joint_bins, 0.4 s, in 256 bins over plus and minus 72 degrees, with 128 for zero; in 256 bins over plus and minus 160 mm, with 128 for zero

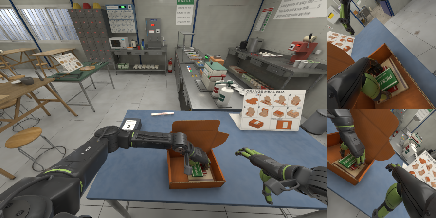R joints 42 78 -49 137 56 -62 41, 378 -247 158, -1 0 -100, 94 35 -1, 96, tips 15 -36 106, 21 130 107, 4 130 108, -13 131 104, -31 125 83. L joints 61 22 -85 101 59 -52 7, 406 -64 46, 0 0 -100, -31 95 0, 69, tips 15 -3 125, 21 -87 126, 4 -86 125, -12 -85 122, -28 -85 110. Torso joints 444. Base. Camera 105 23 626, 76 23 -61, 29 -96 0

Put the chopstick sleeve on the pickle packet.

128 128 128 128 128 128 128 255 128 128 128 128 128 128 128 128 128 128 128 128 128 128 128 129 128 129 129 129 127 129 180 128 125 128 128 130 128 128 128 128 128 128 128 128 128 128 128 128 128 128
